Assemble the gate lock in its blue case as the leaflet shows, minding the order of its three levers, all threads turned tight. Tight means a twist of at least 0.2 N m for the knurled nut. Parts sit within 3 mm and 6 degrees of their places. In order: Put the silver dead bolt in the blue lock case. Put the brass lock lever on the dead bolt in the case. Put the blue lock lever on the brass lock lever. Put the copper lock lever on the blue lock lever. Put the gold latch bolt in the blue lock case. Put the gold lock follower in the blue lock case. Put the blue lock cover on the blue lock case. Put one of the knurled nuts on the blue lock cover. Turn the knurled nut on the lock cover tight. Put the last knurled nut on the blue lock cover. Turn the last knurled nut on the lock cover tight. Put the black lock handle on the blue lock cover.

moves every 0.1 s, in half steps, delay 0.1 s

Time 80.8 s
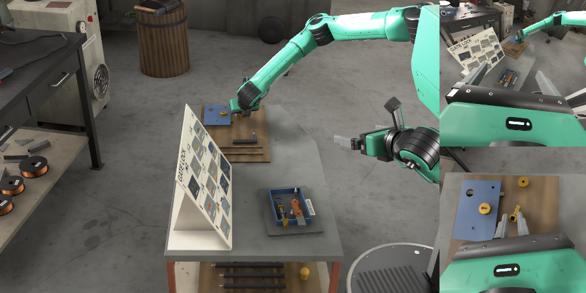C534 R517778730487577563598500521019e595692738 L581675528461537584591504541110e675710463

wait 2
R502476499e494484501
R502454495499498498500e497474508
R506442472501488488500
R514446442501474479500
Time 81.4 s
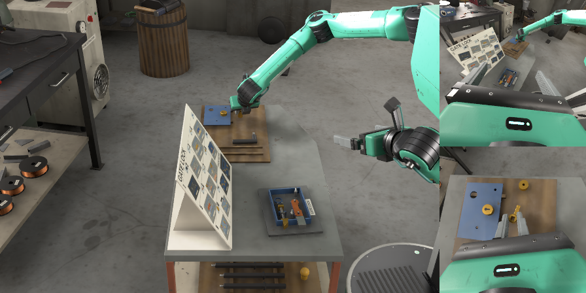C534 R517773730487577563598499522019e595689739 L581675529461537584591504541110e675710463

R519458412498458465500
R525474392494446452500
R523484388488440448500
R522490396482438449500
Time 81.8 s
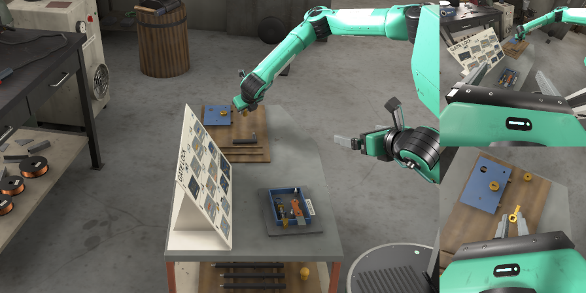C534 R521765712489581557584476550019e591685737 L581675529461537584591504541110e675710463

R523494402477436453500
R522496409473434455500e480490477
R520496410471434459500
R519496412468434462500
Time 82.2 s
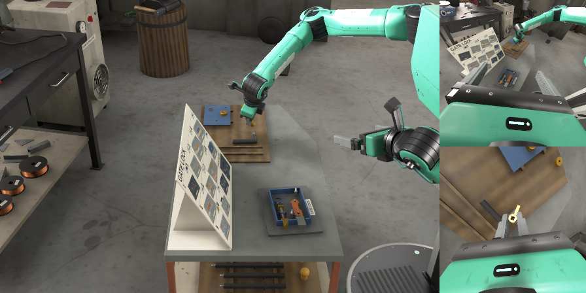C534 R525763689497592540537464586019e587683732 L581675529461537584591504541110e675710463

R518496415464432467500
R519496417462432472500
R519496417459432476500
R519496417459432480500
